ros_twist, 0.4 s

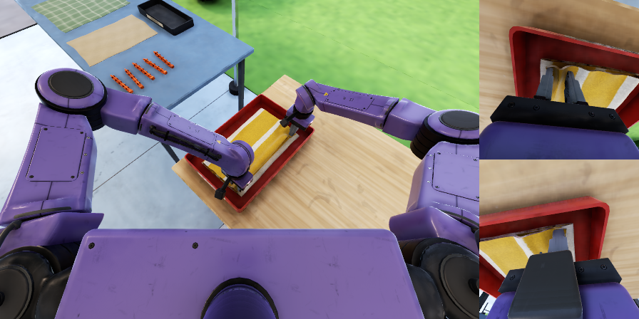R 551 -227 26, 0 -1 -100, -67 -74 1, 0. L 315 9 43, -1 0 -100, 67 74 0, 26. Base. Head 0 64. Camera 111 0 664, 44 0 -90, 0 -100 0

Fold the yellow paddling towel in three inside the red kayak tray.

right_twist: {linear: {x: 0.000, y: 0.000, z: 0.000}, angular: {x: 0.00, y: 0.00, z: 0.00}}
right_gripper: {position: 0.000}
left_twist: {linear: {x: -0.014, y: -0.016, z: 0.045}, angular: {x: 0.00, y: 0.00, z: 0.00}}
left_gripper: {position: 0.026}
cmd_vel: {linear: {x: 0.000, y: 0.000}, angular: {z: 0.000}}
head: {pan: 0.00, tilt: 0.00}
